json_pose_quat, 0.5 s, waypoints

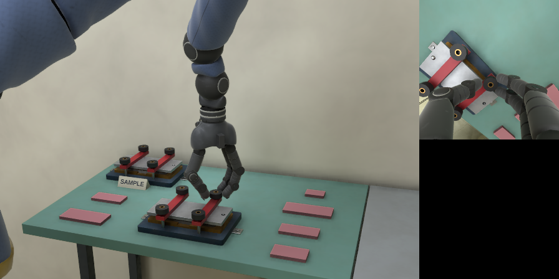R 701 -17 875, 0 0 -100, 95 -32 0, 28, tips 0 -26 176, 15 24 178, -15 24 178. Base. Camera -56 -875 1376, 62 72 -31, 75 -66 -2
{"arm": {"position": [0.701, -0.017, 0.875], "rotation": [0.000, -0.812, -0.584, -0.003], "gripper": 0.028, "thumb": [0.000, -0.026, 0.176], "index": [0.015, 0.024, 0.178], "middle": [-0.015, 0.024, 0.178]}, "base": [0.000, 0.000, 0.000]}

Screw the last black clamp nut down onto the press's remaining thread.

{"arm": {"position": [0.702, -0.015, 0.875], "rotation": [0.000, -0.942, -0.336, -0.003], "gripper": 0.012, "thumb": [0.000, -0.015, 0.173], "index": [0.015, 0.015, 0.176], "middle": [-0.015, 0.015, 0.176]}}
